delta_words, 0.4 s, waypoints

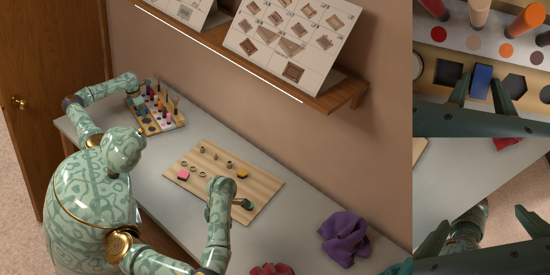R 100 1215 906, 0 100 0, 33 0 -94, 110. L -248 1382 1738, 23 97 12, 47 0 -88, 37. Base. Camera 1413, 3 66 75, 100 -5 0

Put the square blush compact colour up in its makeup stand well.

R right 0 L left 1 up 7 B500500500
